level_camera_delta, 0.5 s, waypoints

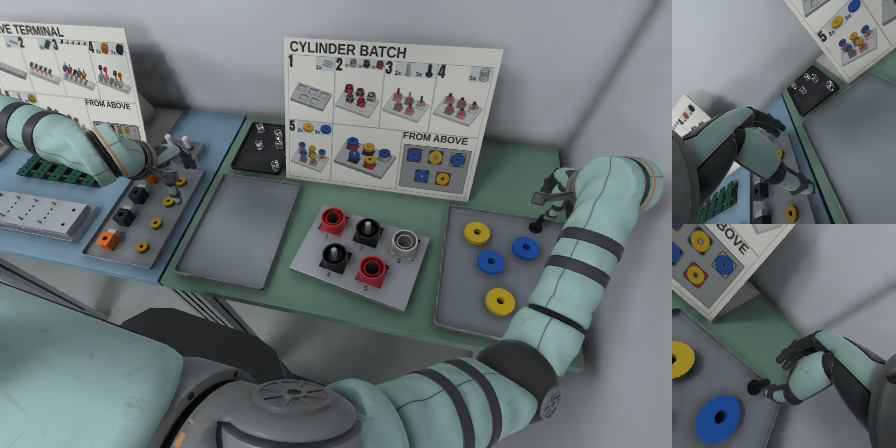R 351 575 399, -2 100 0, 29 1 96, 32, tips 12 17 105, 20 62 106, 5 61 105. L -344 531 466, 1 100 0, -5 0 -100, 76, tips 13 6 104, 17 -83 105, 3 -83 105. Base. Camera 661, -7 83 55, 100 8 0

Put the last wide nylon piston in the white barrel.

R508515502500501498501t500500500i500500500 L500500500500500500499t500500500i500500500m500500500 B500500500
